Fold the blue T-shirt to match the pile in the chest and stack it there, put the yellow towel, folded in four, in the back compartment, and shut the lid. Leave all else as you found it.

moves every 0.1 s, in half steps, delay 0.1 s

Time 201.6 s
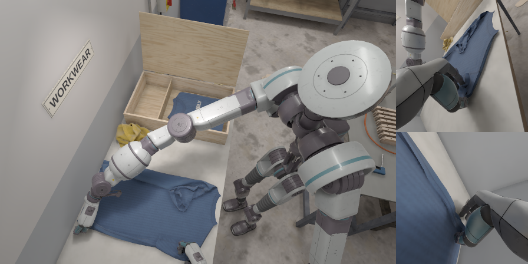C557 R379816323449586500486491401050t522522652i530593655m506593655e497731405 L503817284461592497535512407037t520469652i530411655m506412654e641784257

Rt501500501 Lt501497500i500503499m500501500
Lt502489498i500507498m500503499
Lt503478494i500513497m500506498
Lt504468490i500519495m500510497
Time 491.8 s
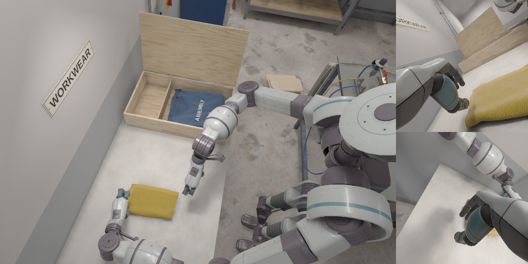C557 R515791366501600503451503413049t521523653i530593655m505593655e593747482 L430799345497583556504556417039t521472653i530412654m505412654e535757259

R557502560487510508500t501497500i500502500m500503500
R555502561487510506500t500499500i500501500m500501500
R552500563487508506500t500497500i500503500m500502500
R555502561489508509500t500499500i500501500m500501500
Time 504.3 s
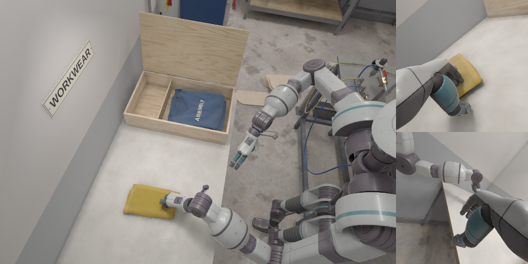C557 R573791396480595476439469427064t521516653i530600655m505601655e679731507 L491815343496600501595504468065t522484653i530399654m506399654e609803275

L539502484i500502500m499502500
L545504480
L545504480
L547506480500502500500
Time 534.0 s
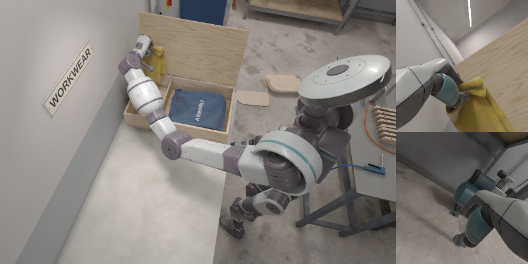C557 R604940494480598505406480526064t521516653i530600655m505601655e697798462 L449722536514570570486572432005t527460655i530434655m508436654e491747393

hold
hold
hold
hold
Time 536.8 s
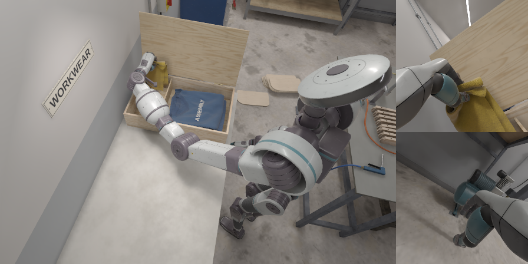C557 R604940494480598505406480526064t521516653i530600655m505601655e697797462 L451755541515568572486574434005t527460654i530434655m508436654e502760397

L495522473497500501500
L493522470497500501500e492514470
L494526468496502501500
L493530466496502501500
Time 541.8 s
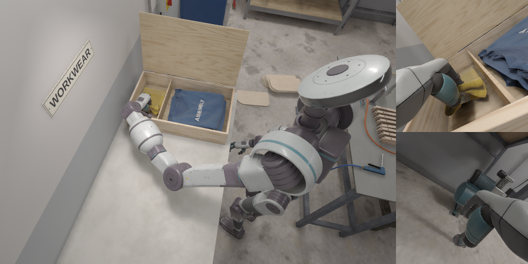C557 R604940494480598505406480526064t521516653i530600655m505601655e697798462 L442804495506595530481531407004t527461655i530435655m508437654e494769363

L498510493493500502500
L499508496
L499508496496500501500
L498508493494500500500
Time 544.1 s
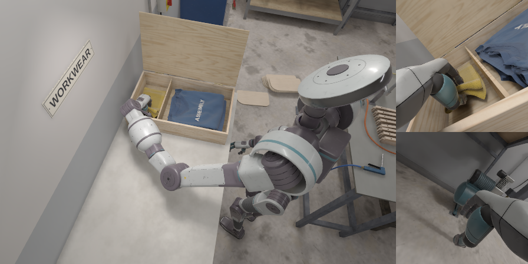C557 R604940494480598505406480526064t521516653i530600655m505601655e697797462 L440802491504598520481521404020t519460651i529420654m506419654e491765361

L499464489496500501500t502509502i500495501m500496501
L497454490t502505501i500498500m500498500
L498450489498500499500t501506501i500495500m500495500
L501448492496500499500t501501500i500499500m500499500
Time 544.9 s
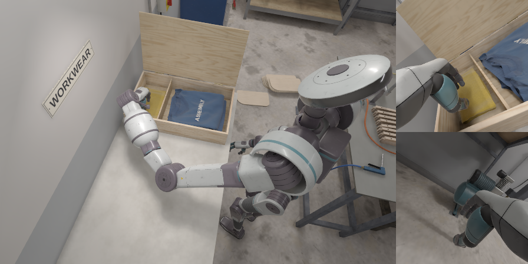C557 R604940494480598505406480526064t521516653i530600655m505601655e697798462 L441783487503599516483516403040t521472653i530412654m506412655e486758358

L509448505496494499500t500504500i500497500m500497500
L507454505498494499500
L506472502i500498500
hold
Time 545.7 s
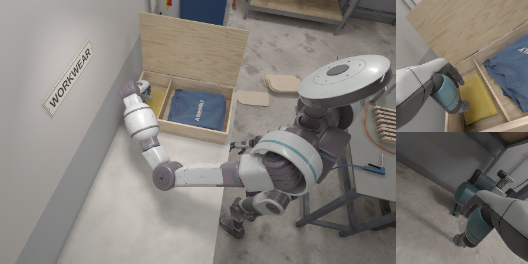C557 R604940494480598505406480526064t521516653i530600655m505601655e697798462 L443773488502599514487514402048t521476653i530408654m506408655e484755359

Le476464477
Le473458474
Le472456476
Le474456478
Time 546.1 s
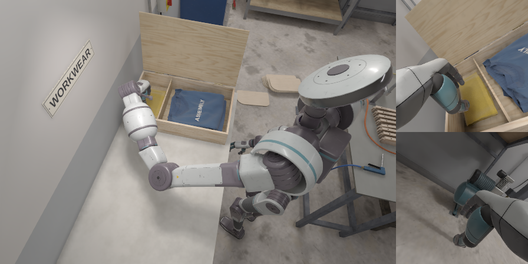C557 R604940494480598505406480526064t521516653i530600655m505601655e697797462 L443772488502599514487514402048t521476653i530408654m506408655e480749355

L499502497e477458479
Le486472487
hold
hold
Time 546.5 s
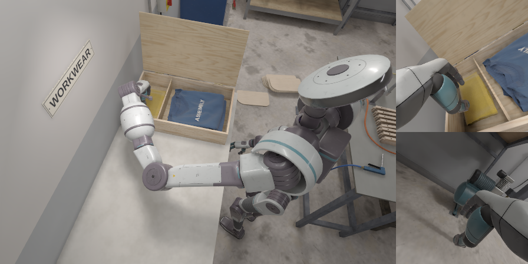C557 R604940494480598505406480526064t521516653i530600655m505601655e697797462 L442772488502599514487514402048t521476653i530408654m506408655e475741350

hold
L508464513
L519434526
L523418531500502500500
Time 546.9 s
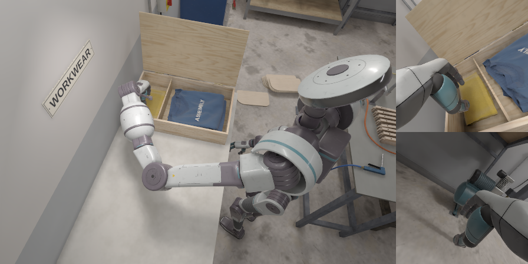C557 R604940494481598505406480526064t521516653i530600655m505601655e697797462 L444768490502599515487515402048t521476653i530408654m506408655e474738353

L524426529501502498500
L522424529
L520422528502502501500
L521422531502502501500e491462531
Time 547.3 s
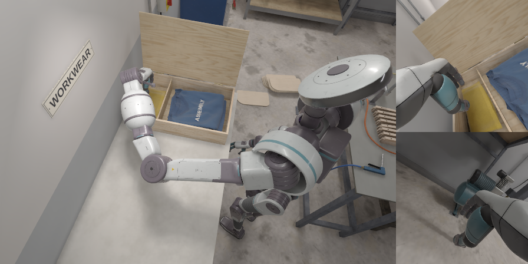C557 R604940494480598505406480526064t521516653i530600655m505601655e697797462 L449751496502599515486515402048t521476653i530408654m506408655e473732359

L523424531
L522422529503502499500
L522422529
L522424533
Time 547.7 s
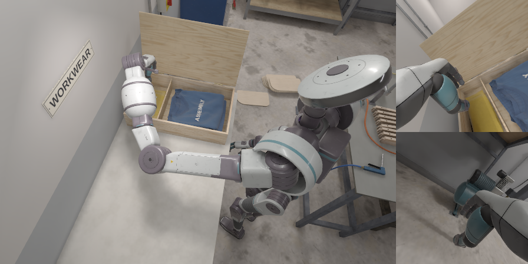C557 R604940494480598505406480526064t521516653i530600655m505601655e697798462 L454734502503599517484517403048t521476653i530408654m506408655e472724366

L524428536
L527432543502502501500
L532434547504502499500i500499500m500499500e505462546
L535436552e508460549
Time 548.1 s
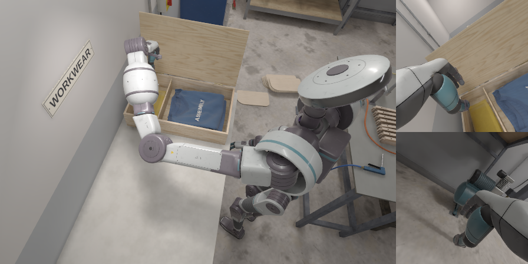C557 R604940494480598505406480526064t521516653i530600655m505601655e697798462 L459719510503598517484518403048t521476653i530408654m506408655e472716376

L534438554504502499500e511462553
L535442557
L535442557504500499500
L535438557
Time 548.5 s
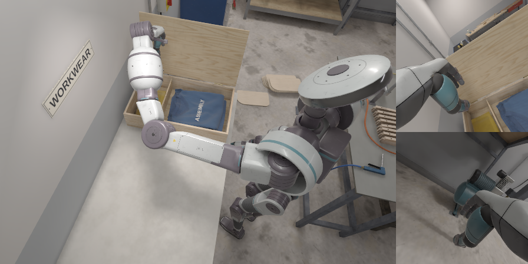C557 R604940494480598505406480526064t521516653i530600655m505601655e697798462 L467706522504598519483520404049t521477653i530407654m506407655e475708388

L536438555504502501500
L536440555504502501500
L535442557504502499500t500501500
L535446559504502499500
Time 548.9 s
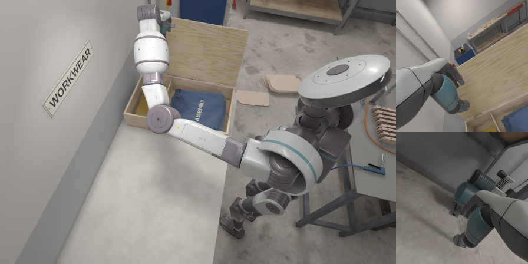C557 R604940494480598505406480526064t521516653i530600655m505601655e697798462 L475693534505598522482522404049t521477653i530407654m506407655e481699401

L534452561
L535466563504500501500e533462552
L534476567504500499500e536468549
L533488569504500499500e539476552
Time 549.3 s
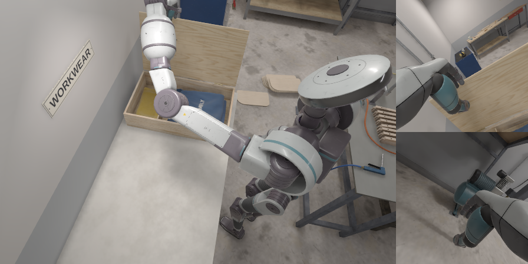C557 R604940494480598505406480526064t521516653i530600655m505601655e697798462 L483684547505597523481524405050t521477653i530407654m506407655e488691413

L533492571504500499500e543478553
L530498567504498501500e545482547
L526500560506498502500e542484544
L520504547e535488533
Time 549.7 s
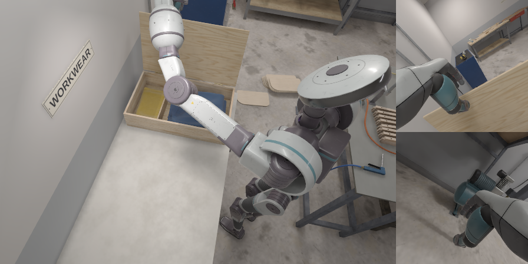C557 R604940494480598505406480526064t521516653i530600655m505601655e697797462 L490683562506596526481526405050t521477653i530407654m506407655e498686424

L512512534502500501500e527494526
L506518525e517496519
L502514520e509496510
L501508511e503496503
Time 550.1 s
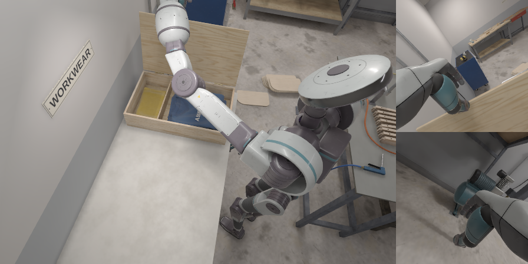C557 R604940494480598505406480526064t521516653i530600655m505601655e697798462 L492685568506596526481527406050t521477653i530407654m506407655e502685428

hold
L501500498
hold
L500502500t501498500i500501500m500502500
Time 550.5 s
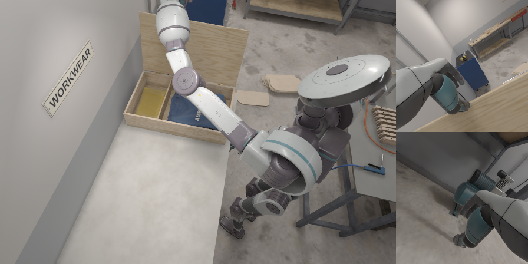C557 R604940494480598505406480526064t521516653i530600655m505601655e697798462 L493686570506596527481527406050t521477653i530407654m506407655e503684428

L500506500t501497500
L500510500t501490499i500506499m500504499
L501512498t500499500i501500500m500501500
L501510498i500500501
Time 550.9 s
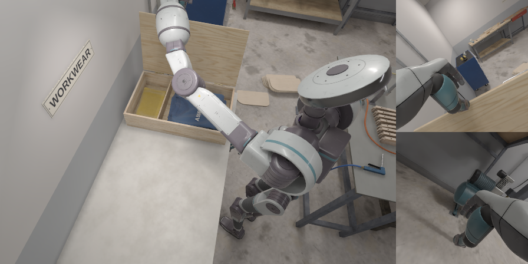C557 R604940494480598505406480526064t521516653i530600655m505601655e697798462 L493688570506596527481527406041t522471653i530411654m506410654e502686428

L501510498m500499500
L501512498
L501514496t500498500i500503500m500502500
L499512496t500496500i500504499m500502500
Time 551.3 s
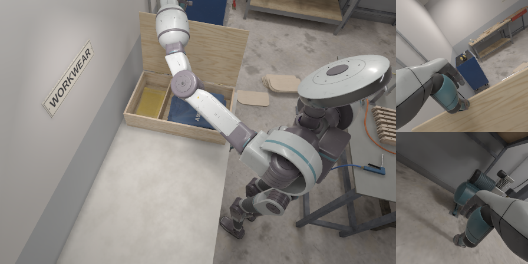C557 R604940494480598505406480526064t521516653i530600655m505601655e697798462 L493690569506596527481528406045t521475653i530409655m506410654e501688427

L499512497t501490498i500507498m500504499
L499512497t500498500i500502500m500501500
L501512498t500502500i500498500
L501510498i500497501
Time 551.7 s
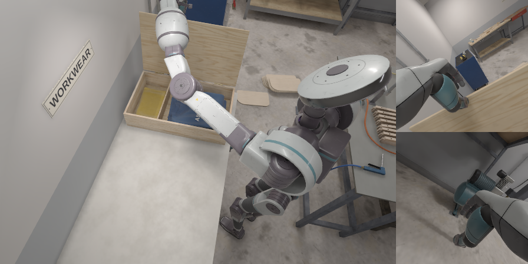C557 R604940494480598505406480526064t521516653i530600655m505601655e697798462 L493693569506596527481528406035t522469653i530414654m506412654e500690426

L501510498
L499512496
L499512496t500495499i500503499m500502499
L499512496t500500501i500502500m500501500
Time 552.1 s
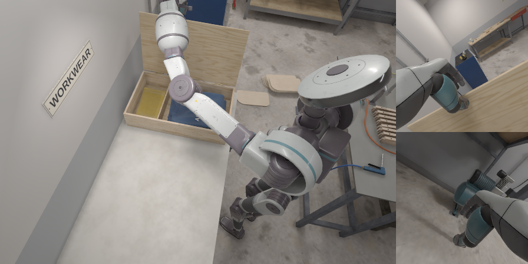C557 R604940494480598505406480526064t521516653i530600655m505601655e697798462 L493695568506596527481528406039t521472653i530412655m506412654e499692425

L499512497t500498500i500502500
L499512497t501492499i500506499m500503500
L499510497t500499500i501500500m500501500
L499510496t500502500i500499500
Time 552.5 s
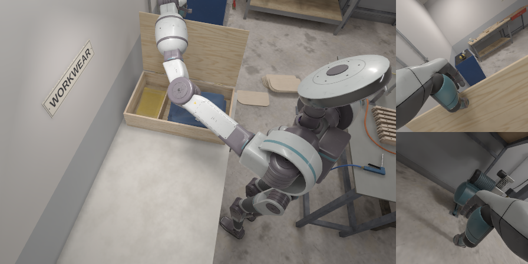C557 R604940494480598505406480526064t521516653i530600655m505601655e697798462 L492697567506596527481528406030t522466652i530417654m506415654e498694424

L499512496t499503501i500498501
L499512496t500496500i500503500m500502500
L499512496t500499500i500501500m500501500
L501510496t500495499i500504499m500502500
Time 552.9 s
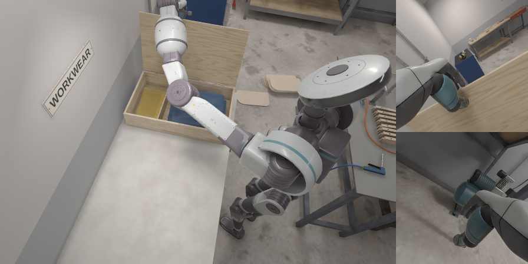C557 R604940494480598505406480526064t521516653i530600655m505601655e697798462 L492700566506596527481528406030t522467653i530416655m506415654e497696423

L501510496t500501500i500499500
L499510496i500499500
L498510495
L499508497
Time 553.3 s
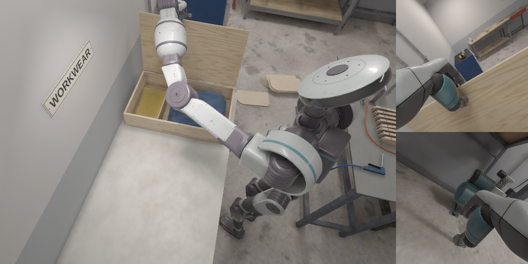C557 R604940494480598505406480526064t521516653i530600655m505601655e697798462 L492702565506596527481528406030t522467653i530416654m506417654e496698422

hold
hold
hold
L499500497t500498500i500502500m500503500
L498498493i500501500m500501500
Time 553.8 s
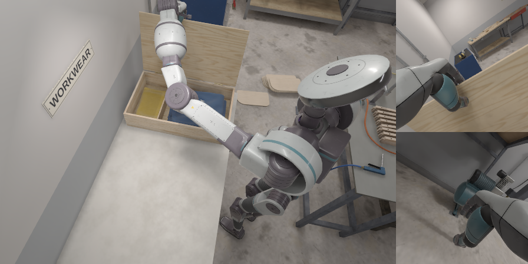C557 R604940494480598505406480526064t521516653i530600655m505601655e697798462 L492702565506596527481528406030t522467653i530416654m506417654e495699421

L498498489502500501500t501488497i500508498m500504499
L498498489t500499500i500501500m500501500
L498500489t500496499i500503499m500502499
L498498489t501489497i500508498m500505499
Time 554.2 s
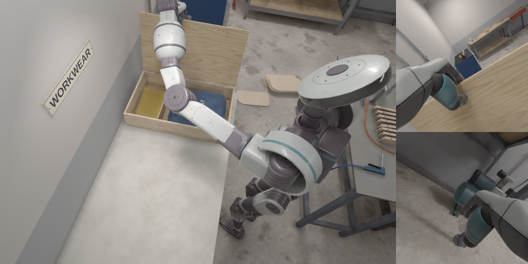C557 R604940494480598505406480526064t521516653i530600655m505601655e697798462 L492702563505596528481528406022t522461652i530419654m506419654e494700419

L498498487t502482495i499513497m500507498
L496498486503500499500t502481494i499514496m501507498
L496498486t501488495
L496498486t500493498i500509498m500505499
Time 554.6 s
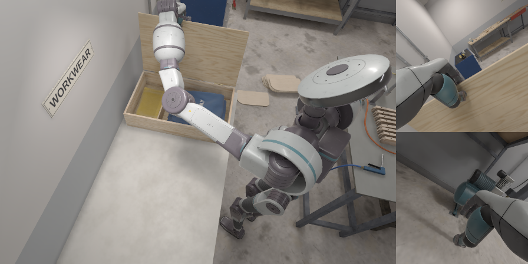C557 R604940494480598505406480526064t521516653i530600655m505601655e697798462 L491702561506596529481529406004t523449649i529425653m506424653e491702416

L498498489502500501500t499500501i500505499m500503500e489500483
L498498489t499505502i500502500m500501500
L496500486t499506502i500499500m500499500
L496500486501500498500t499506501
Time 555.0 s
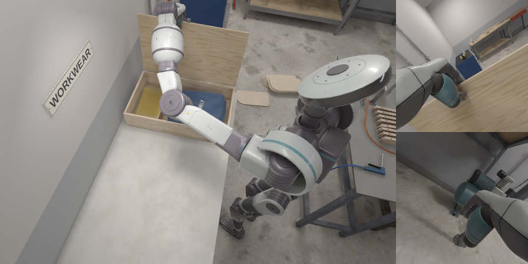C557 R604940494480598505406480526064t521516653i530600655m505601655e697798462 L491701558505595530481530407007t522452651i529425653m506424654e489702413

L496500488503500499500t499504501m500501500
L498500489t499508502i501497501m500498501
L498500487
L499498491m500498500
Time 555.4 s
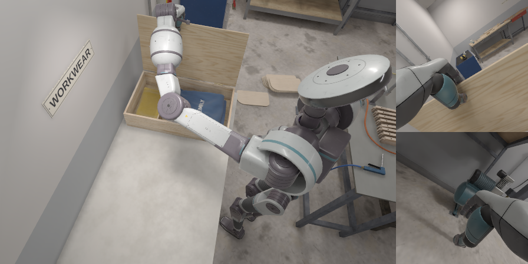C557 R604940494480598505406480526064t521516653i530600655m505601655e697798462 L490701556506595531481531407018t521460653i530422654m506422655e488704411

Li500499501
hold
L499500496t501502500i500499500m500499500
L497498484503500499500
L495498471i500500499
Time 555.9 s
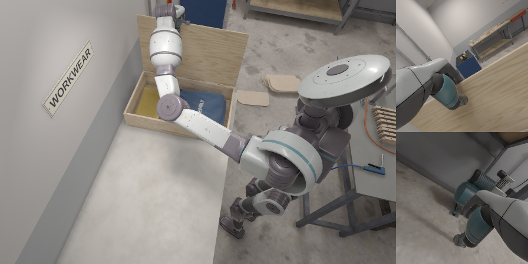C557 R604940494480598505406480526064t521516653i530600655m505601655e697798462 L490701555506595531481532407025t521464653i530419655m506418655e487705409

L493498459505500498500
L492500455505502498500i499502499m500502499
L491504452505502498500i499503499
L491504452505500498500m500502499
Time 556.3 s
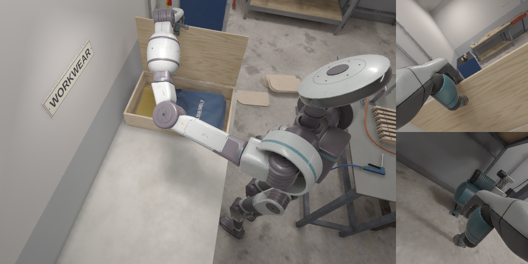C557 R604940494480598505406480526064t521516653i530600655m505601655e697798462 L488701547507594534481535408026t522465653i530419655m506418655e482710400

L492506451505500498500m500502500
L491506448507500498500i501500500m500501500
L489510445507500498500t500495499i500502500
L489512445505500498500t501490498i500505499m500503499
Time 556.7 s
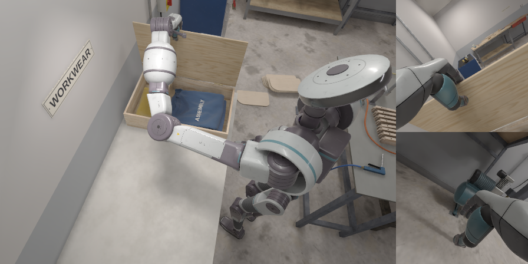C557 R604940494480598505406480526064t521516653i530600655m505601655e697797462 L487702538508592539482539410025t522465653i530420654m506419655e478715392

L489512445505502498500t501486496i500508498m500504498e482524441
L491514446507502498500t499504501i500499500m500501500
L490518444507500498500t499508502i500497501m500499501
L489520445505500498500
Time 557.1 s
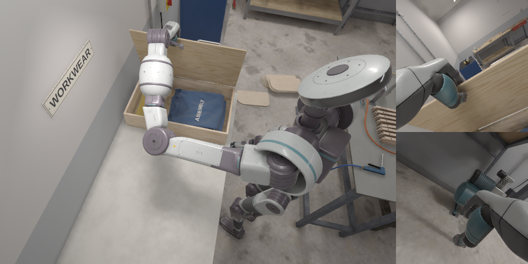C557 R604940494480598505406480526064t521516653i530600655m505601655e697797462 L484705525509589544482545412015t522458652i530423654m506422654e474723376

L489520445505500498500
L491522448507502498500
L492524449507502498500
L492526451505500498500
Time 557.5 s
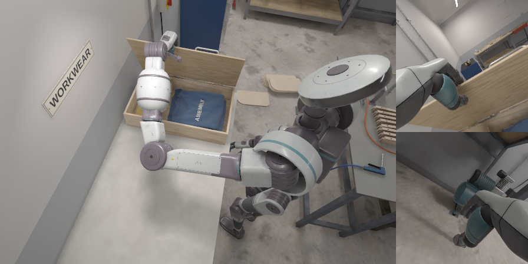C557 R604940494480598505406480526064t521516653i530600655m505601655e697798462 L482709513509587549483549415022t521463653i530420655m506421655e473730363

L490528450505500498500
L492530451507500498500
L491530452507500498500t500499500
L493532453507502498500
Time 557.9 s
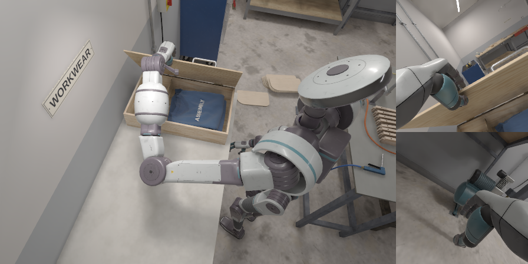C557 R604940494480598505406480526064t521516653i530600655m505601655e697797462 L479715503510584553484554417024t521465653i530420655m506421655e473737350

L492532455507502498500t500498500
L492536457505500498500e508522441
L492536457505500498500t501497499
L494540458507500498500t501496499
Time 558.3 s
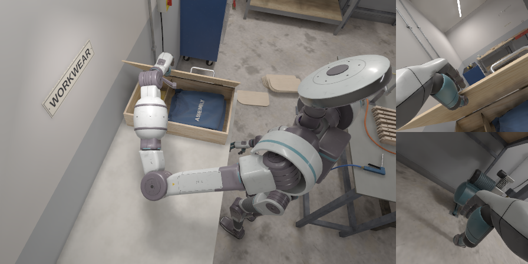C557 R604940494480598505406480526064t521516653i530600655m505601655e697798462 L477722493511582557484558420024t521465654i530420655m506421655e475742337

L493540459507500498500
L492542461507500498500
L493540464507502498500
L495542465505502498500
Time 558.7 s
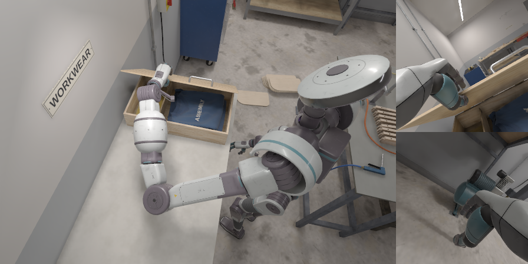C557 R604940494480598505406480526064t521516653i530600655m505601655e697798462 L476731484512578561485563424023t521464653i530420655m506421655e479748326

L494540468505500498500
L495540471504500499500i500499500m500499500
L497538473506500500500
L498536476
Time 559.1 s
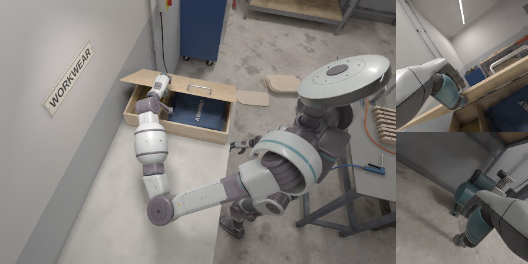C557 R604940494480598505406480526064t521516653i530600655m505601655e697798462 L474740478513575565485566426024t522465653i530420655m506420655e484754318

L497534478504500499500
L497526484504500499500
L499516491
hold
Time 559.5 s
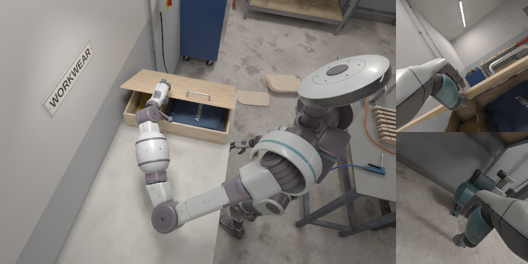C557 R604940494480598505406480526064t521516653i530600655m505601655e697798462 L473747474513573567486569429025t522465653i530420655m506420655e487758314

hold
Lt500496499
L501504496t500498499i500499500m500498500
L498520489503500499500
L496536482505500498500t500499499i500498500m500498500
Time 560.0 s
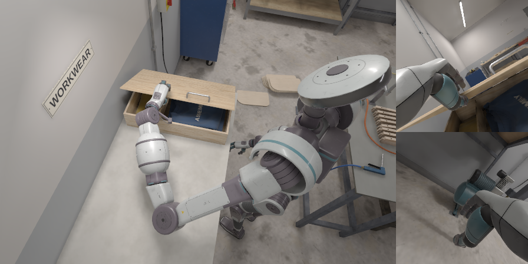C557 R604940494480598505406480526064t521516653i530600655m505601655e697798462 L473747473513573567485569429026t521465653i530419655m506419655e488759313

L495544477505500498500t500499499i500498500m500498500e526526479
L496542480507502498500t500500499i500498500m500498500e527526482
L498544482507500498500t500500499i500498500m500498500e531532485
L499548485507500498500t500500499i500498500m500498500e531536490
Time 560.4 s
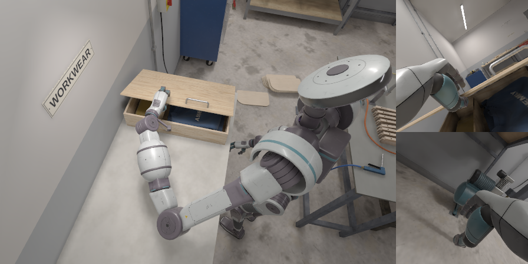C557 R604939494480598505406480526064t521516653i530600655m505601655e697797462 L472756469515569571486572432031t521468653i530417655m506416655e495765309

L499544485507500498500t500500499i500497500m500498500e532536492
L498540487t501500500i500497500m500497500
L498542489504500499500
L499542489504500499500t501500500i500498500m500498500
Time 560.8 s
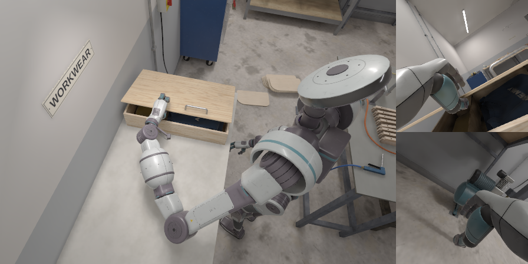C557 R604940494480598505406480526064t521516653i530600655m505601655e697797462 L472766466515566574487575436038t521472653i530413655m506413655e502773308

L499536491504500499500
L498530493504500499500m500499500
L500528494503500499500
L500526494503500499500t500497500
